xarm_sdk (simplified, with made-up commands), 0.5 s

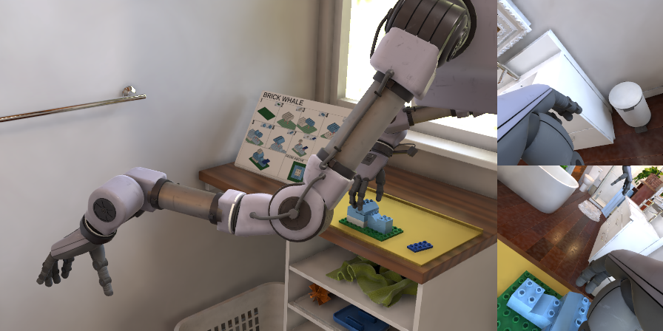R 267 -385 86, 0 -1 -100, 40 92 -1, 75, tips 15 2 124, 25 92 125, 5 92 125, -11 40 62, -27 38 56. L 593 425 154, 0 0 -100, -100 0 0, 96, tips 15 12 123, 26 -105 124, 5 -106 125, -16 -106 122, -40 -102 103. Base. Camera -148 1189 758, 43 -84 -34, -89 -46 1
right.set_servo_cartesian([267.1, -384.8, 85.7, -179.7, 0.3, 156.4])
right.set_gripper_position(664)
right.move_thumb(15.4, 1.8, 124.5)
right.move_index(24.6, 91.8, 125.4)
right.move_middle(5.0, 91.7, 125.3)
right.move_ring(-11.4, 40.1, 61.6)
right.move_little(-27.2, 38.1, 55.9)
left.set_servo_cartesian([592.8, 424.7, 153.5, -180.0, 0.0, -90.0])
left.set_gripper_position(850)
left.move_thumb(15.0, 12.0, 123.1)
left.move_index(25.9, -105.4, 124.4)
left.move_middle(5.0, -106.2, 125.3)
left.move_ring(-16.1, -106.3, 121.7)
left.move_little(-39.7, -102.0, 103.2)
base.move(0.0, 0.0, 0.0)

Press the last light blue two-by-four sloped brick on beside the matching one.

right.set_servo_cartesian([284.0, -353.1, 98.9, -180.0, -0.1, 156.0])
right.set_gripper_position(653)
right.move_thumb(15.5, 1.5, 124.5)
right.move_index(24.6, 90.5, 125.4)
right.move_middle(5.0, 92.0, 125.3)
right.move_ring(-11.5, 40.1, 65.4)
right.move_little(-27.2, 37.1, 58.9)
left.set_servo_cartesian([592.7, 424.7, 153.4, -180.0, 0.0, -90.0])
